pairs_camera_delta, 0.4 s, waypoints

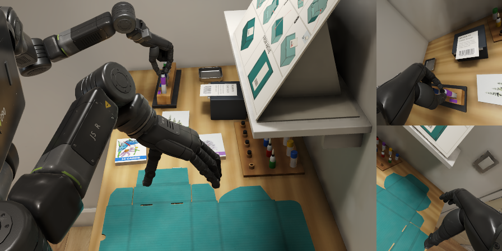R -14 92 868, 5 84 54, 99 -9 5, 96, tips 15 -12 123, 21 106 124, 4 106 125, -13 107 122, -28 104 102. L -81 -176 1547, 5 84 54, -85 32 -42, 4, tips 15 -32 124, 16 -58 126, 6 -44 64, -10 -42 58, -22 -41 52. Base. Camera 807, -5 -84 -54

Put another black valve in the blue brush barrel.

R: position x=+0 y=+0 z=+0 rotation rx=-0.1 ry=-0.3 rz=+0.3 | L: position x=+0 y=+0 z=+0 rotation rx=-0.3 ry=+0.5 rz=-0.1 grip=+6 thumb thumb_x=+0 thumb_y=+3 thumb_z=+0 index index_x=-1 index_y=-6 index_z=+0 middle middle_x=+0 middle_y=+0 middle_z=+2 ring ring_x=+0 ring_y=+0 ring_z=+4 little little_x=+0 little_y=+0 little_z=+3 | base forward=-1 left=+0 turn_left=+0.0
